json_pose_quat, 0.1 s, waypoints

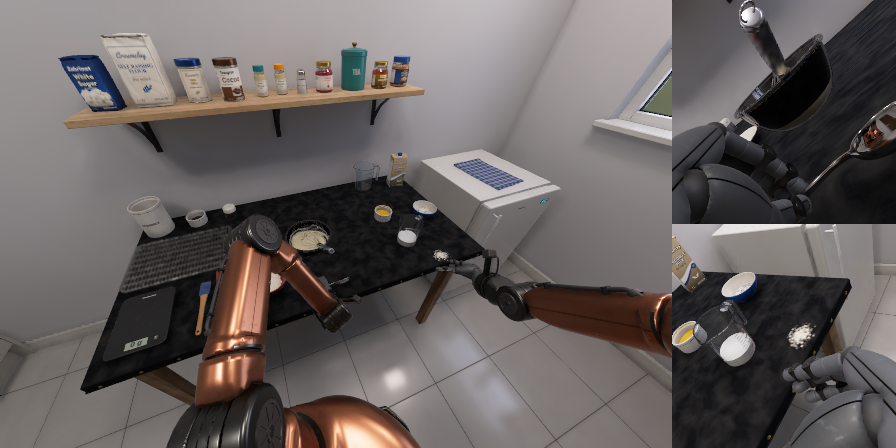R 562 -89 239, 25 87 -43, 80 -44 -41, 81, tips 13 -10 103, 18 89 104, 3 90 105, -11 90 102. L 458 266 42, 35 20 -91, -54 -75 -38, 0, tips 13 -35 103, 18 -46 105, 5 -45 104, -9 -34 50. Camera 57 35 761, 68 31 -66, 41 -91 0
{"right": {"position": [0.562, -0.089, 0.239], "rotation": [0.411, -0.778, -0.334, -0.338], "gripper": 0.081, "thumb": [0.013, -0.010, 0.103], "index": [0.018, 0.089, 0.104], "middle": [0.003, 0.090, 0.105], "ring": [-0.011, 0.090, 0.102]}, "left": {"position": [0.458, 0.266, 0.042], "rotation": [0.156, -0.926, 0.317, -0.137], "gripper": 0.000, "thumb": [0.013, -0.035, 0.103], "index": [0.018, -0.046, 0.105], "middle": [0.005, -0.045, 0.104], "ring": [-0.009, -0.034, 0.050]}}

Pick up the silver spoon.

{"left": {"position": [0.443, 0.303, 0.072], "rotation": [0.178, -0.905, 0.368, -0.116], "thumb": [0.014, -0.048, 0.098], "index": [0.018, -0.037, 0.101], "middle": [0.004, -0.037, 0.100], "ring": [-0.009, -0.035, 0.047]}}
